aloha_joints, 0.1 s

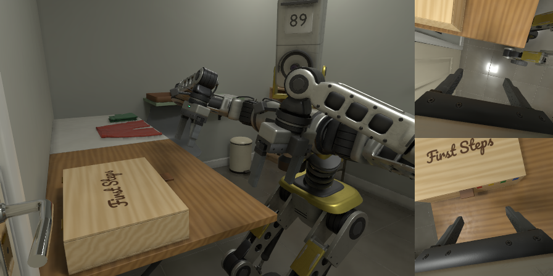R joints 105 48 -72 131 -87 102 82, 365 -154 180, 39 1 -92, 1 -100 0, 94. L joints 104 70 -69 129 -66 100 -26, 319 225 182, 14 -18 -97, -99 1 -14, 90. Torso joints 257. Base. Camera 690 638 423, -44 -86 -27, -89 46 1
[1.818, 1.214, -1.208, 2.253, -1.157, 1.741, -0.460, 0.82, 1.826, 0.839, -1.258, 2.280, -1.512, 1.781, 1.425, 0.85, 0.257, 0.000, 0.000, 0.000]

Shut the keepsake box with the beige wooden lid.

[1.817, 1.214, -1.209, 2.255, -1.158, 1.740, -0.460, 0.82, 1.895, 0.882, -1.275, 2.241, -1.379, 1.799, 1.374, 0.89, 0.258, 0.000, 0.000, 0.000]
